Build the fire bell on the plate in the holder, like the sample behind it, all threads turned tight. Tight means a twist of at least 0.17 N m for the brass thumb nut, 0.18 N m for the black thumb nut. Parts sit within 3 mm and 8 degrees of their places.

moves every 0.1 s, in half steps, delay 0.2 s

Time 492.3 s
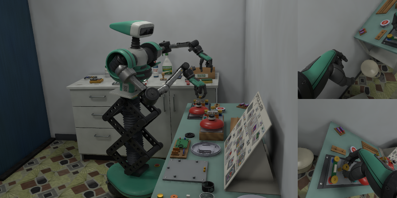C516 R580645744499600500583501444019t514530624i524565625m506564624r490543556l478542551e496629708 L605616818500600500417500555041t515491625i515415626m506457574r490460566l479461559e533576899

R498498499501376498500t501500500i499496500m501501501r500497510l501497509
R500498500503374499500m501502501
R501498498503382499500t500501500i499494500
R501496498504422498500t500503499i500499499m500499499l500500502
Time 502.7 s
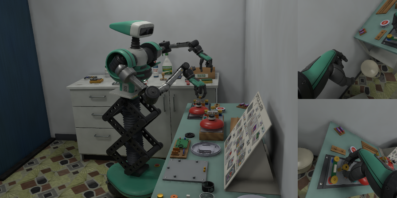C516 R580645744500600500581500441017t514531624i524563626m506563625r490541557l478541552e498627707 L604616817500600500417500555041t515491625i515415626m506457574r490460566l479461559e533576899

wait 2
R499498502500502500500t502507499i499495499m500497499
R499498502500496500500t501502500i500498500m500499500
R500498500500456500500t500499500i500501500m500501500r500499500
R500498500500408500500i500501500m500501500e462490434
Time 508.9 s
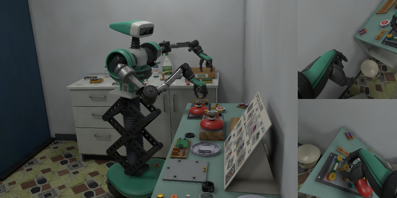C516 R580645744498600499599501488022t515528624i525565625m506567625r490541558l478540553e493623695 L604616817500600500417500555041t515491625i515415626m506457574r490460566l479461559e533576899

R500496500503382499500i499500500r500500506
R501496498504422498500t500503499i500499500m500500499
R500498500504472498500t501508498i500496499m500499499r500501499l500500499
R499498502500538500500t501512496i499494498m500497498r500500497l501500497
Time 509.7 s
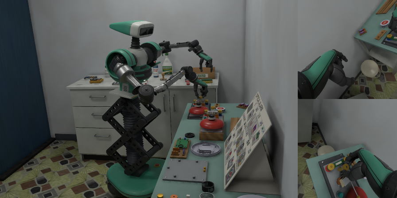C516 R580645743498600500599502516018t514532624i524564625m506564624r490540563l479539557e491621691 L604616817500600500417500555041t515491625i515415626m506457574r490460566l479461559e533576899

R502498501498618499500t502508498i499495499l500500499
R499498502498580499500t501503500i500499500m500499500r500500501l500500501
R499498502498530499500t500500499i500501500m500501500
R500498500499462502500t500499500i500502500m500502500e487492470
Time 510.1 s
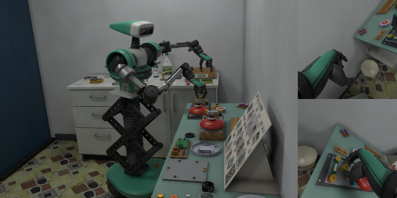C516 R580645744499600500583501444018t514531624i524564625m506564625r490540561l479539555e499625704 L605616818500600500417500555041t515491625i515415626m506457574r490460566l479461559e533576899

R498498499499408502500t500498500i500503500m500502500
R499498497500382500500t500498500i500503500m500503500
R498500499501376498500t501500500i500497500m500498500r500500504l500500504
R500500500501374498500i500495500m500496500
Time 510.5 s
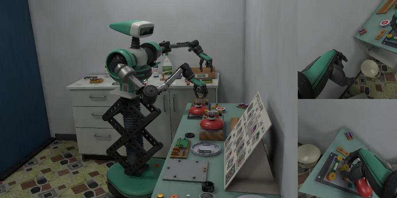C516 R580645744498600499599502489023t514529624i524567625m506567625r490540562l479539556e493623695 L604616817500600500417500555041t515491625i515415626m506457574r490460566l479461559e533576899

R501498498503382499500t501500500i500495500
R501496498503422499500t500501500i500499500m500501500
R501496498503472499500t500505499i499498499m500499499l500500499
R499500502501538498500t501511497i499496498m500497498r500500497l500500497
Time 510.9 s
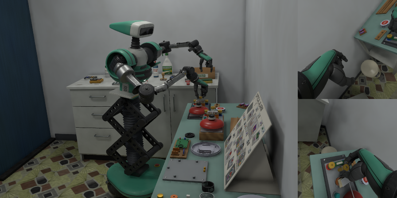C516 R580645743499600499580502560020t515529624i524563626m506564625r490540566l479539560e492618689 L605616817500600500417500555041t515491625i515415626m506457574r490460566l479461559e533576899

R499500502500590500500t500509498m500497499
R499500502500618500500t501507498i500497499r500500497l501500497
R502498501500626500500m500497499r500500497l501501497
R502498501500626500500t502508498i499496499m500496499
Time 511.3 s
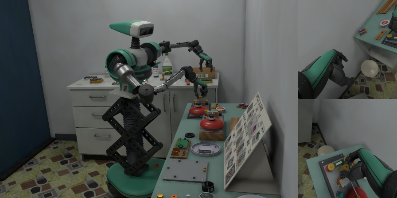C516 R580645744499600500599501516018t514531624i524563625m506565625r491540563l479539557e491621691 L604616817500600500417500555041t515491625i515415626m506457574r490460566l479461559e533576899

R502498501498618499500t501506498l500500499
R500498500498580499500t500502500i500499500m500499500r500500501l500499501
R500498500497530501500t500499500i500501500m500501500r500500502
R498500499499462502500i500502500m500502500e485490468
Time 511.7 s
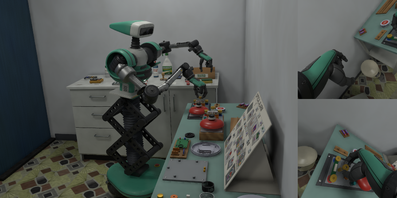C516 R580645744500600500585500447018t514531624i524562625m506564625r491540561l479540555e497624701 L605616818500600500417500555041t515491625i515415626m506457574r490460566l479461559e533576899

R498500499499408502500t500499500i500503500m500503500
R498500496500380500500t500498500i500503500m500503500
R498498496500374500500t501500500i500498500m500498500r499500504l500500504
R498498499501374498500t501500500m500496500
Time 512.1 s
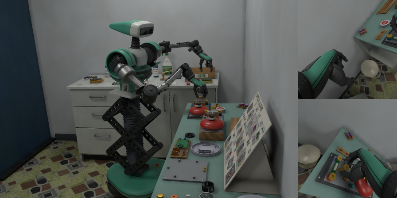C516 R580645744499600499597501477022t515529624i524565625m507567625r491540562l479539556e496623698 L604616817500600500417500555041t515491625i515415626m506457574r490460566l479461559e533576899

R501498498503382499500i500496500
R501498498504422498500i500501500m500501500
R500496500503472499500t500505499i499498499m500499499r500500499
R497498501500538500500t501510498i499496499m500497499r500500497l500500498
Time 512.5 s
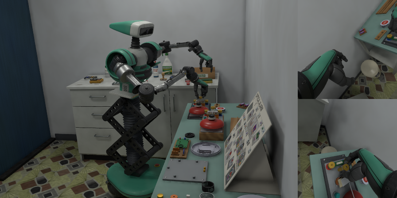C516 R580645743499600499582502557021t515528624i524564625m507564625r490540566l479539560e491618689 L605616817500600500417500555041t515491625i515415626m506457574r490460566l479461559e533576899

R499500502500590500500t500509498l501500497
R499500502500618500500t501506499m500498500r500500497
R501498503500624500500i499495499m499497499r500500497l501501497
R502500501498626499500t503507498r500500497
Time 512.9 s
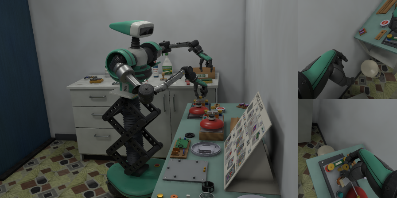C516 R580645743499600500599502515018t514531624i524564625m507564625r490540563l479539557e491620690 L604616817500600500417500555041t515491625i515415626m506457574r490460566l479461559e533576899

R502500501498618499500t503509497i499494498m500496498r500500497l500500498
R499498502498578499500t503511497r500501497l500500498
Rl500500498
R500498500t503511497i499493498m500495499r500501497l500501498
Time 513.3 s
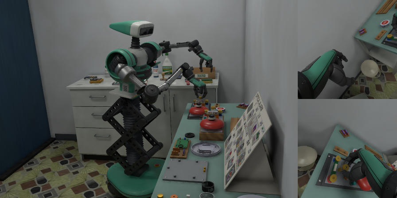C516 R580645744500600500583501444018t514531624i524563625m506564624r490540560l479539554e499623703 L605616818500600500417500555041t515491625i515415626m506457574r490460566l479461559e533576899

Rt502507499i499495499m500497500l500501498
Rt502505499i499496499
R500498500500504500500t500502500i500499500m500500499r500500501l500500501
R500500500500498500500t500500499i500501500m500501500
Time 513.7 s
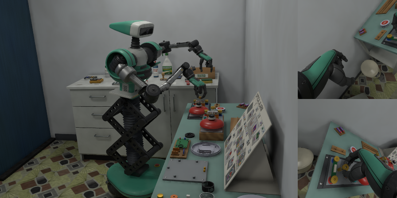C516 R580645744500600500581500442018t514531624i524564625m506563625r490541557l478540552e499623704 L604616817500600500417500555041t515491625i515415626m506457574r490460566l479461559e533576899

R500500500499456502500t500499500i500502500m500502500e481492463
R498500499499408502500t500499500i500502500m500502500l500499500
R498500499500380500500t500498500i500503500m500503500
R498500499503374499500t501502500i500497500m500500501r500500508l501499507
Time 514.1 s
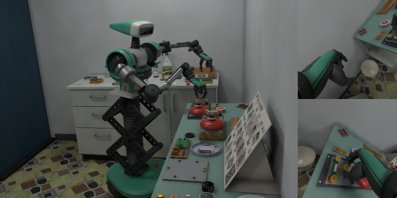C516 R580645744499600499591501458021t514529624i524565625m506565625r490541558l478540553e498623702 L605616818500600500417500555041t515491625i515415626m506457574r490460566l479461559e533576899

R498498499503376499500t501505500i500495500m500501500
R501498498503384499500t501504500r500500506
R501496498504422498500t500501501i500500499
R501496498504472498500t500503499i499498499m500496499l500500499
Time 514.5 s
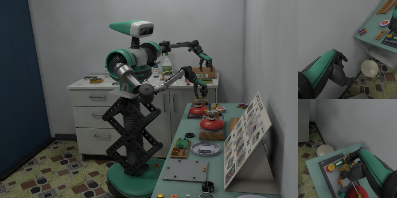C516 R579645744498600498587502550019t515531624i524563626m506567625r490540566l479539560e491617688 L604616817500600500417500555041t515491625i515415626m506457574r490460566l479461559e533576899

R501498498500538500500t500509497i499496499m500494499r500500497l500500497
R500500500499590502500t500513496i499494499m500493499l501500497
R500500500500618500500i499494498m499495498r500500497
R500500500500624500500i499493498m499494498r500500497l501501497
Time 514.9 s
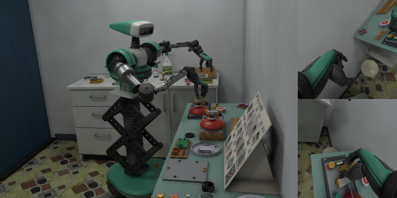C516 R580645744498600499593502536017t516532624i524562625m507565625r490540564l479539557e491618689 L604616817500600500417500555041t515491625i515415626m506457574r490460566l479461559e533576899

R502500501498626499500
R500500500498618499500t501508498i499495499m500495499l500500499
R500498500498580499500t500503500i500499500m500499500r500500501l500499501e539502553
R498498499499528502500t500499500i500501500m500501500r500500502l500500502
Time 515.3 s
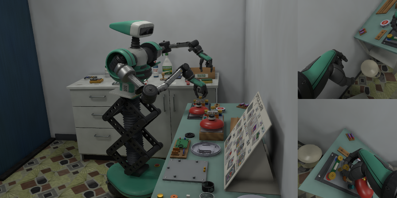C516 R580645744499600500593501462016t515532624i524562625m506565625r490540561l479540555e495622696 L605616818500600500417500555041t515491625i515415626m506457574r490460566l479461559e533576899

R499500497499460502500i500502500m500501500l500500502
R499500497500408500500t500498500i500502500m500502500
R498500496500380500500t500498500i500503500m500503500
R497500498501374498500t499501500i500497500m500497500r500500503l500500503
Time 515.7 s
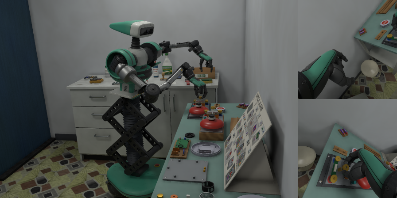C516 R580645744499600499594501467021t516529625i524564625m506566625r490540563l479539557e496622697 L605616817500600500417500555041t515491625i515415626m506457574r490460566l479461559e533576899

R500498500503376499500i500499500m500495500
R503496499503384499500i500499500
R503494499504420498500t500504499i499498499m500499499
Rt501510497i499495498m500499498r500500498l500500498
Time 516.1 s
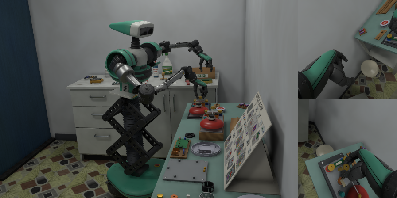C516 R580645743498600498591502540020t515530625i524564626m506565626r490540566l479539560e491619689 L604616817500600500417500555041t515491625i515415626m506457574r490460566l479461559e533576899

R499498502501530498500t501515496i499493498m500497498r500500497
R499500502500584500500t501512497i499495499m500497499l501500497
R499498502500614500500t501509498m500498500r500500497l501501497
R501498503500622500500t502510497m500497499r500500497
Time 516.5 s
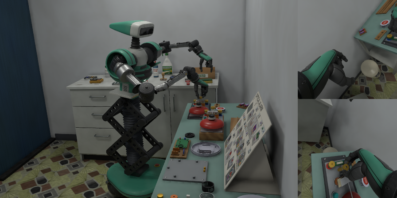C516 R580645743498600499592502540017t514532624i524564625m506564624r490540563l479539558e491618688 L604616817500600500417500555041t515491625i515415626m506457574r490460566l479461559e533576899

R503500502498626499500t502511497i499493498l500500498
R502498501498624499500t502510497i499494498r500500498l500500498e554510574
R502498501498590499500t501504499i500498500m500499500r499500500l500500499
Rt501500500i500501500m500501500r500500501l500500501
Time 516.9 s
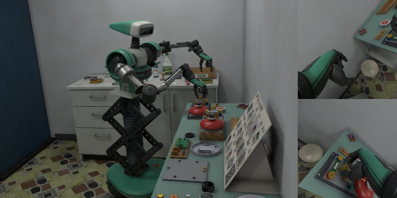C516 R580645744499600500590501457017t514532624i524564625m506564624r491540560l479540555e497622699 L604616817500600500417500555041t515491625i515415626m506457574r490460566l479461559e533576899

R500498500498474499500t501499500i500502500m500502500
R498498499500418500500t501499500i500503500m500502500
R499500497500386500500t501498500i500503500m500503500
R499500497500376500500t501502500i500498500m500501501r500500505l500499504
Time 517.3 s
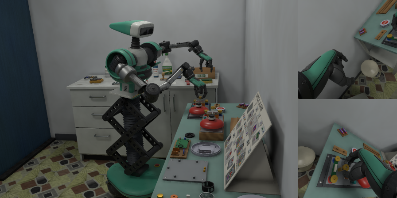C516 R580645744499600499593501464021t514530624i524566625m506566625r491540561l479540556e497621698 L605616818500600500417500555041t515491625i515415626m506457574r490460566l479461559e533576899

R498498499501376498500t501505500i500495500
R501496498503380499500m500501500
R501496498504412498500t500502500i500499500m500499500
R504496498504458498500t500506498i499498499m500497499r499500499l500500499
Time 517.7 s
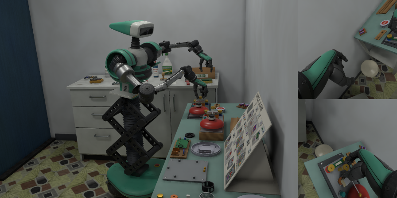C516 R579645744499600498593502537020t515531625i524564626m506567626r491540566l479539559e491618689 L604616817500600500417500555041t515491625i515415626m506457574r490460566l479461559e533576899

R501500498503520499500t500511496i499496498m500494498r500500497l501500497
R500500500500574500500t500513496i499495498m500494498
R499500502500608500500r500500497l501501497
R502498501500622500500i499494499m500495499r500500497l501501497e524516535
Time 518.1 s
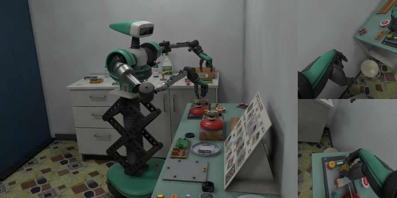C516 R579645743499600500590501543017t516532624i524563625m506565625r490540564l479539557e491617687 L604616817500600500417500555041t515491625i515415626m506457574r490460566l479461559e533576899

R502498501500626500500m500494498
R503498499500626500500r500500497l500500498
R501498498498596499500
R500498500497548501500t501512496i499495498r500501497l500500498
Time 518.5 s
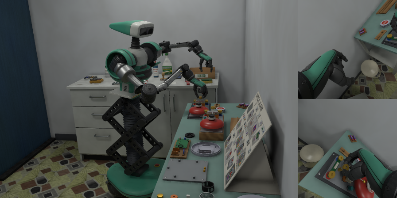C516 R580645744499600501591501460017t516532624i524562625m506565625r491540560l479540554e497621698 L605616818500600500417500555041t515491625i515415626m506457574r490460566l479461559e533576899

hold
Rt501509498i500497499m500497499l500501498
Rt501508498r499501499
R498498499500500500500t500504499i500499500m500498500l500501500
